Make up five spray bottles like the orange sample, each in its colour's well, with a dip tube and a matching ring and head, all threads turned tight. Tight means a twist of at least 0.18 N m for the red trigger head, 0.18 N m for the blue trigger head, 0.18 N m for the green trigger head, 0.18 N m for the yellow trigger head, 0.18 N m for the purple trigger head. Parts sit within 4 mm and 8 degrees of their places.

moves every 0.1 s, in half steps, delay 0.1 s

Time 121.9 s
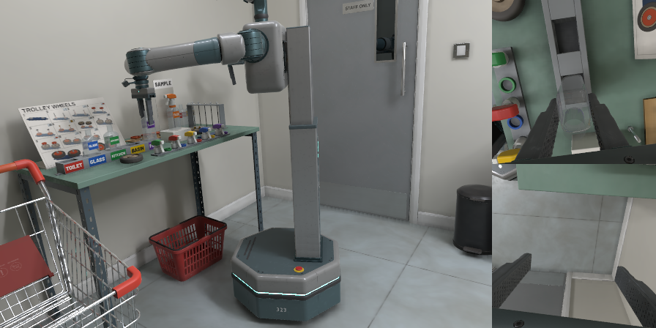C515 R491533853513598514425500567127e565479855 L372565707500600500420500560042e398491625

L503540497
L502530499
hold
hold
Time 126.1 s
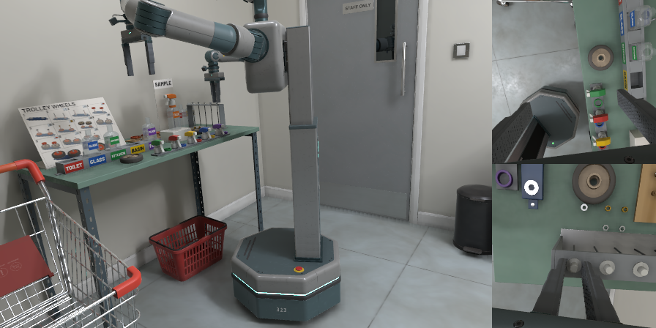C515 R450555817500600500426500567025e523488862 L392504637500600500420500560128e429460564

hold
hold
hold
hold
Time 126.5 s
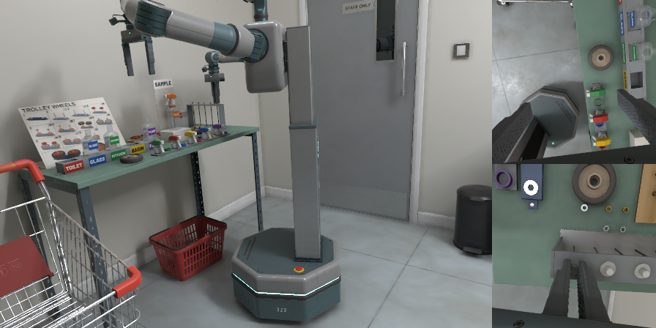C515 R450556817500600499426500567011e523488862 L392504637500600500420500560128e429460564

R502498499500500500496
R502496499500500500504
R502484499
R502464499
R503430500
R504394499e488472502
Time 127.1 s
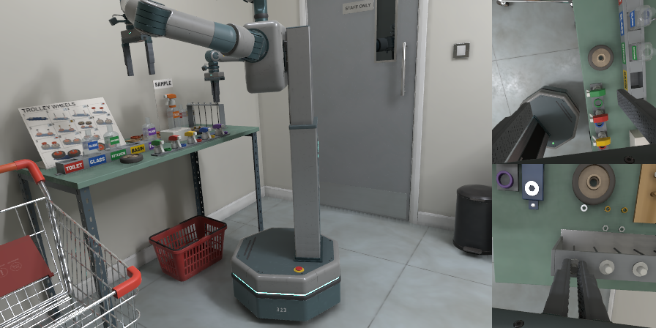C515 R450553817500600499426500567011e523488862 L392504637500600500420500560128e429460564

R504364499e480466501
R503348497502500499500e473464499
R503352497e466462497
R503366495e461466496
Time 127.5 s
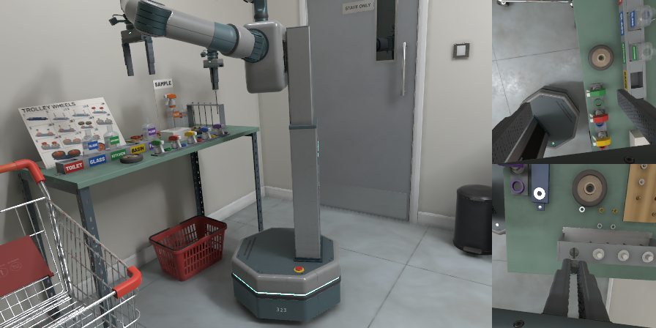C515 R450529817499600499426500567011e521482862 L393504637500600500420500560128e429460564

R507390471
R510412443
R508436400
R504454367
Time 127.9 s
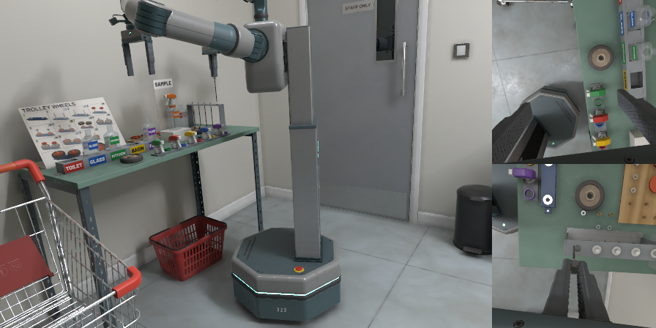C515 R451514810499600500426500567011e512477860 L393504638500600500420500560128e429460564

R493470345e363458463
R478480336e353444451
R461488337e344438434
R444492341e338448421
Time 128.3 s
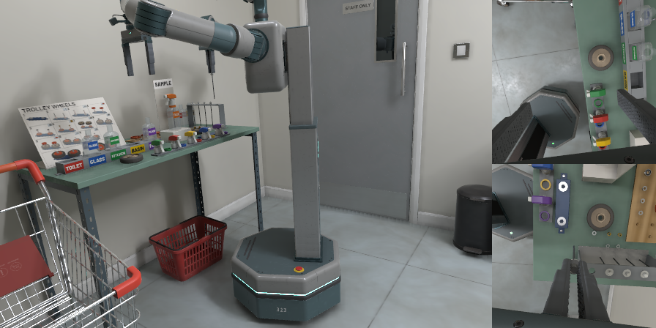C515 R448510785500600501425499567011e489469853 L392504637500600500420500560128e429460564

R426496348e338460408
R410498357e344470396
R398500364e364462395
R387502373e379462392
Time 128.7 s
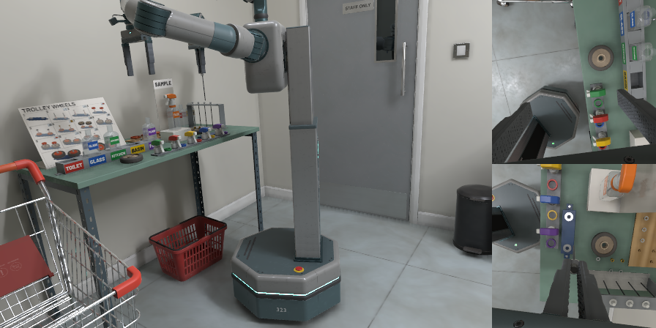C515 R437509764501600501426500567011e470463842 L392504637500600500420500560128e429460564

R379502382e391468390
R372502390e398480387
R366504395
R365506396
